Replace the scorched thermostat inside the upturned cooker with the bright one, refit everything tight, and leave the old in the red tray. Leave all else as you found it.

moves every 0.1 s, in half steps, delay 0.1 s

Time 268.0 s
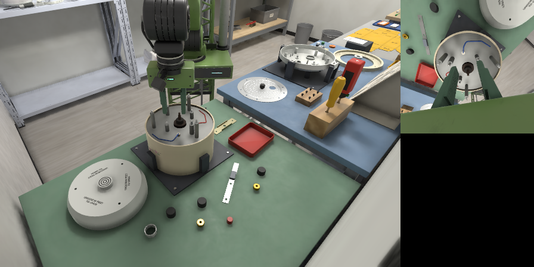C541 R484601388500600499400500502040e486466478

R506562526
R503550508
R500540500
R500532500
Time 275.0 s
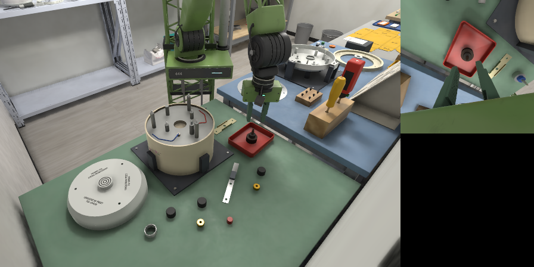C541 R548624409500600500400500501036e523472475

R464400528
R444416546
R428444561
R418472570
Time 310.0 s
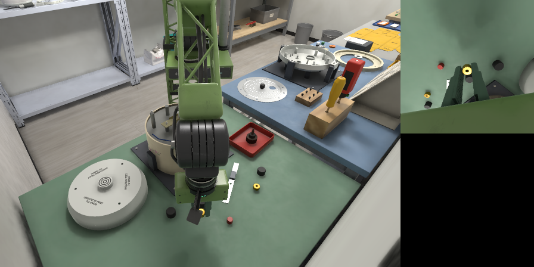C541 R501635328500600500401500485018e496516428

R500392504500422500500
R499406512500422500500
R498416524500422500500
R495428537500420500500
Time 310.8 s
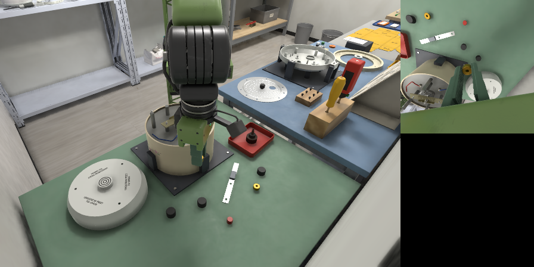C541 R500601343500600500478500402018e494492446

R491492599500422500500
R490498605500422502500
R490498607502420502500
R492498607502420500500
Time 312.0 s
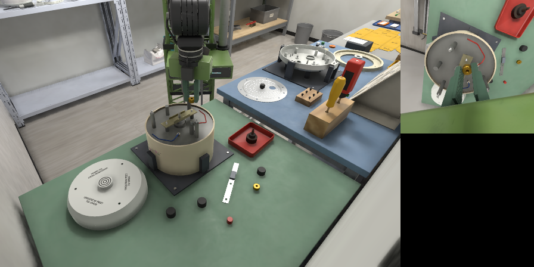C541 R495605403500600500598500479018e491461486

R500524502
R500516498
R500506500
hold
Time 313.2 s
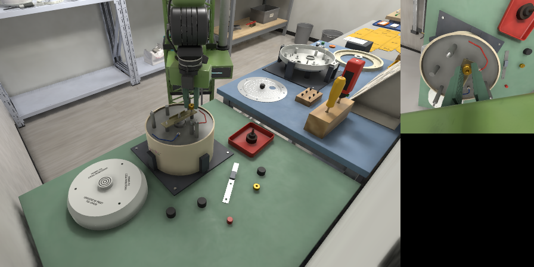C541 R494610403500600500598500480018e491463483

R500508500
R500508500
R500506500
hold
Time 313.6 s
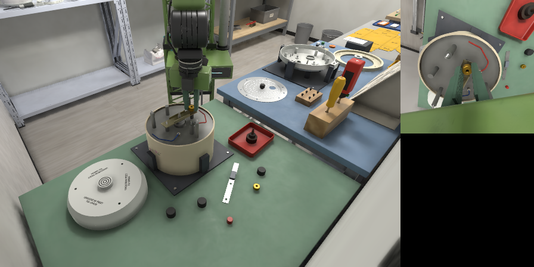C541 R494612403500600500598500480018e491464481

hold
R500504500500534500500
R500504500500568500500
R500504500500580500500
R500504500500582500500
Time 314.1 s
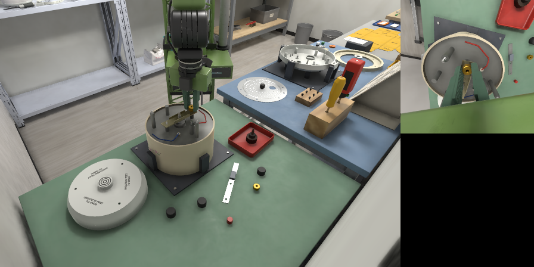C541 R494612403500600500590500456018e491464481

R500504500500584500500
R500504500500584500500
R500504500500582500500
R500504500500582500500
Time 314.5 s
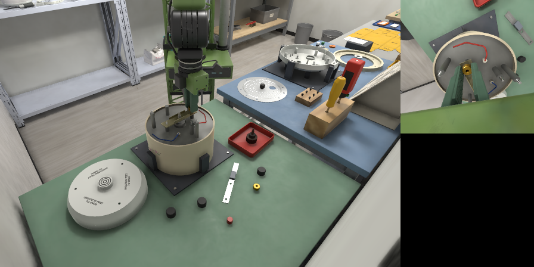C541 R494612403500600500548500412018e491464481

R500504500500582500500
R500504500500582500500
R500504500500582500500
R500504500500582500500
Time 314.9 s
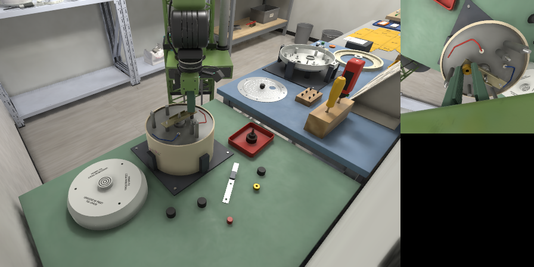C541 R494612403500600500488500401018e491464481

R500504500500582500500
R500502500500584500500
R500502500500584500500
R500502500500582500500
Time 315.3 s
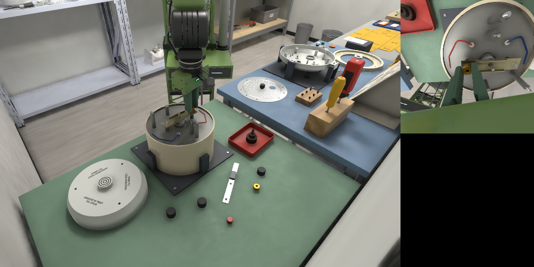C541 R494612403500600500433500426018e491464481

R500502500500580500500
R500502500500582500500
R500502500500582498500
R500502500500582498500
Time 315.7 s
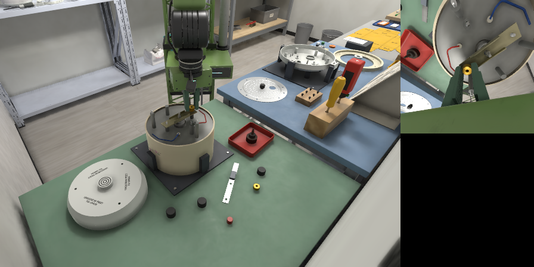C541 R494612403500600500402500479018e491464481

R500502500500582500500
R500502498500580500500
R500502500500580500500
R500502500500582500500
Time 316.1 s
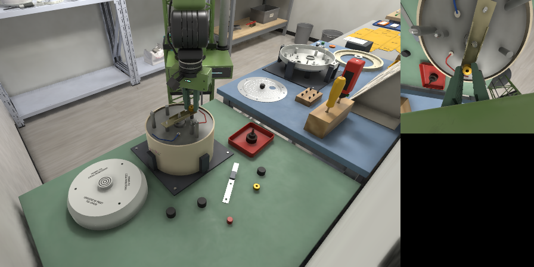C541 R494612403500600500408500540018e491464481

R500502500500582500500
R500502500500580500500
R500502500500580500500
R500502500500582500500
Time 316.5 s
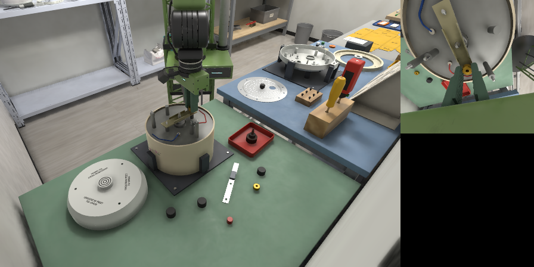C541 R494612403500600500448500585018e491464481

R500502500500582500500
R500502500500582500500
R500502500500582500500
R500502500500580500500
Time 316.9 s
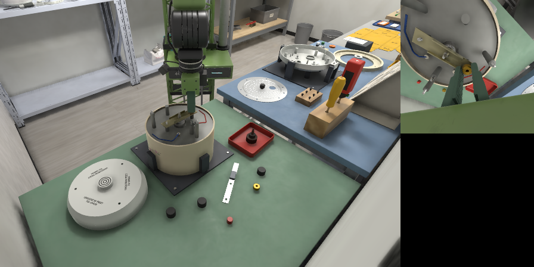C541 R494612403500600500508500600018e491464481

R500502500500580500500
R500502500500582500500
R500502500500582500500
R500502500500580500500
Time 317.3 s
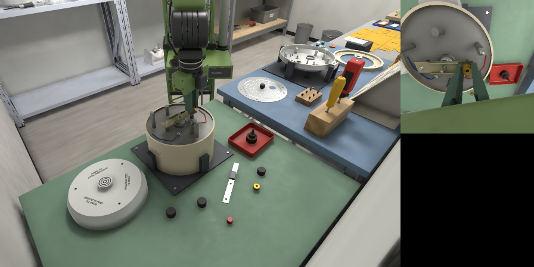C541 R494612403500600500564500577018e491464481

R500502500500580500500
R500502500500564500500
R500502500500530500500
R500502500500508500500
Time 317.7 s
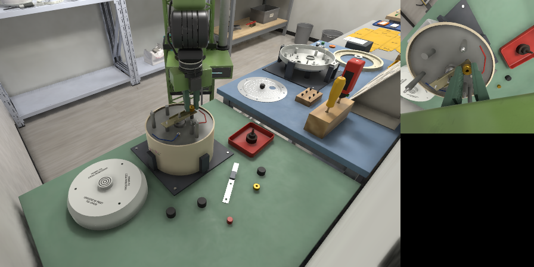C541 R494612403500600500595500531018e491464481

hold
hold
R500502500500486500510
R500500500500472500507
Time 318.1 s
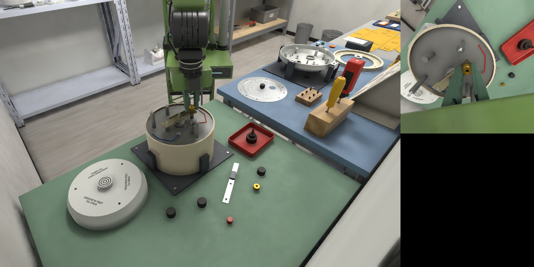C541 R494612403500600500596500527018e491464481

R500500500500448500500
R500498500500428500500
R500498500500420500500
R500500500500418500500
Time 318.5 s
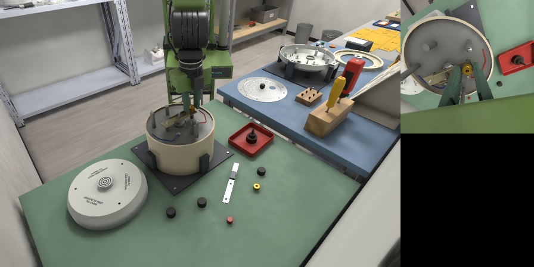C541 R494612403500600500580500560025e491464481

R500500500500418500500
R500500500500418500500
R500500500500420500500
R500500500500420500500
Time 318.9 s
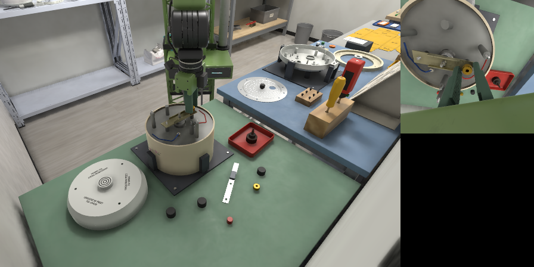C541 R494612403500600500530500595025e491464481

R500500500500420500500
R500500500500422500500
R500500498500422500500
R500500500500422500500
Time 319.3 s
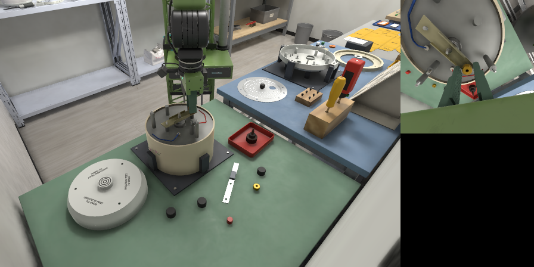C541 R494612403500600500471500596025e491464481

R500500500500420500500
R500500500500420500500
R500500500500422500500
R500500500500422500500
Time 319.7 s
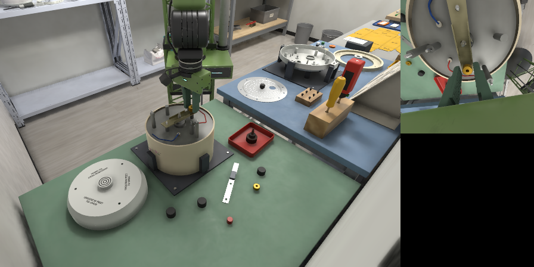C541 R494612403500600500421500562025e491464481

R500500500500420500500
R500500500500420500500
R500500500500422500500
R500500500500420500500
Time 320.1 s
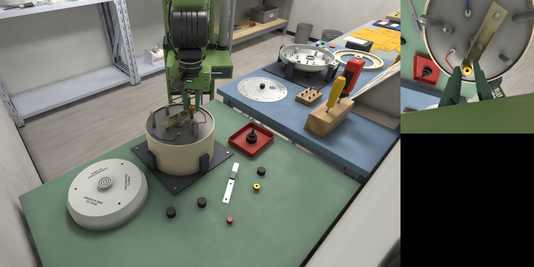C541 R494612403500600500400500506025e491464482

R500500500500418500500
R500500500500418500500
R500500500500418500500
R500500500500418500500
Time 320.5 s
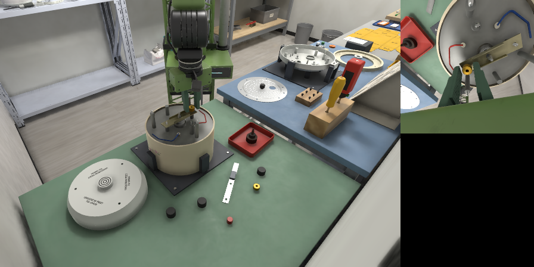C541 R494612403500600500415500448025e491464481

R500500500500418500500
R500500500500418500500
R500500500500418500500
R500500500500418500500
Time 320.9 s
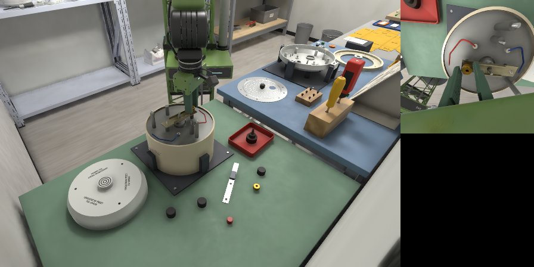C541 R494612403501600500462500408025e491464481

R500500500500418500500
R500500500500418500500
R500500500500418500500
R500500500498418500500
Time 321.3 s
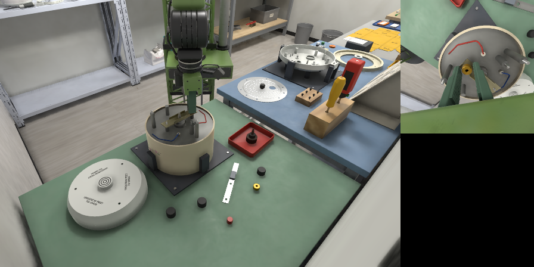C541 R494612403500600500523500403025e491464481

R500500500498418500500
R500500500500418500500
R500502500500418500500
R500500500500418500500
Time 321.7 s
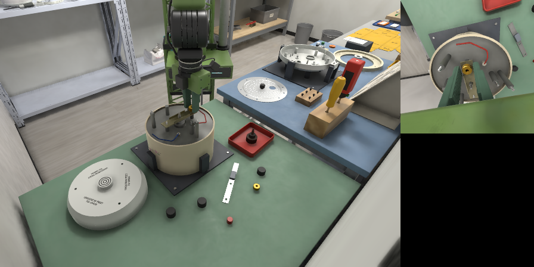C541 R494612403500600500576500435025e491464481

R500500500500426500500
R500500500500456500500
hold
hold
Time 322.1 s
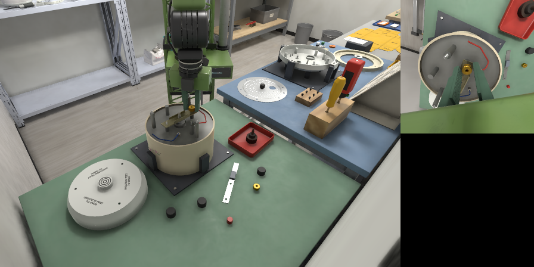C541 R494612403500600500598500479025e491464481

hold
R500500500500500500484
hold
hold
hold
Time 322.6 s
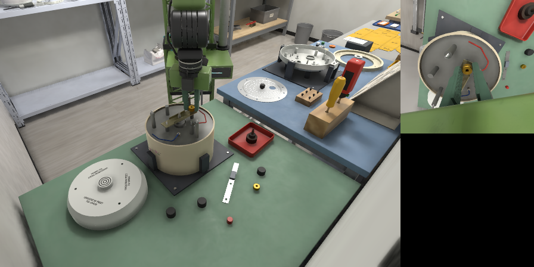C541 R494612403500600500598500480018e491464481

hold
hold
R500500500500508500500
R500500500500538500500
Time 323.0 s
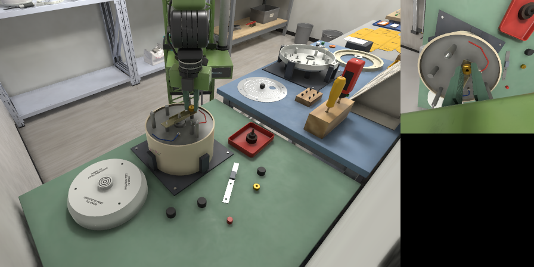C541 R494612403500600500598500480017e491464481

R500500500500566500500
R500500500500578500500
R500500500500582500500
R500500500500582500500
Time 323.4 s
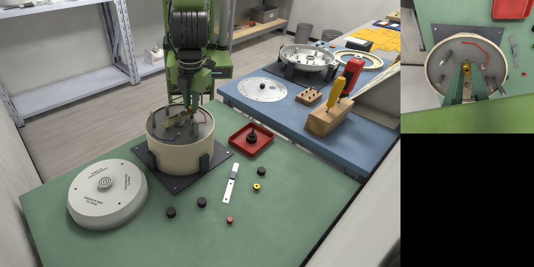C541 R494612403500600500581500441017e491464481

R500500500500582500500
R500500500500580500500
R500500500500580500500
R500500500500582500500
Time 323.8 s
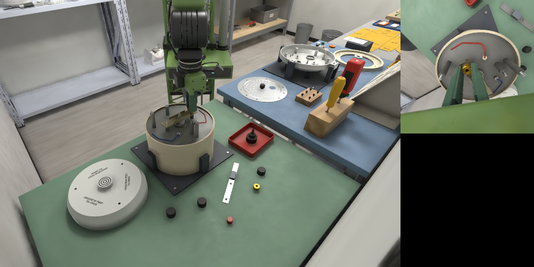C541 R494612403500600500532500405017e491464481

R500500500500582500500
R500500500500580500500
R500500500500580500500
R500500500500582500500
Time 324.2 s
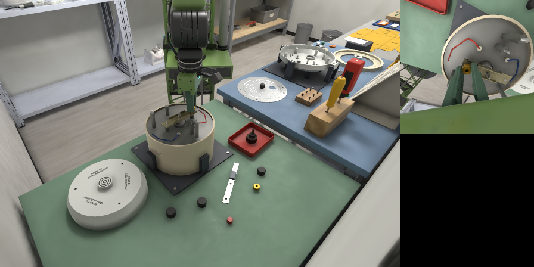C541 R494612403500600500471500404017e491464481

R500500500500582500500
R500500498500582500500
R500500498500582500500
R500500498500580500500
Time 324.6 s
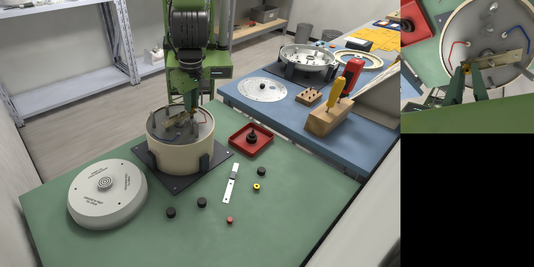C541 R494612403500600500421500439017e491464481

R500500500500580500500
R500500500500582500500
R500500498500582500500
R500500498500580498500
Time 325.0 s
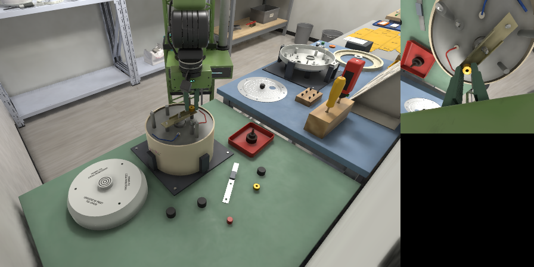C541 R494612403500600500400500496017e491464481

R500500498500580498500
R500500500500582500500
R500500500500582500500
R500500500500582500500
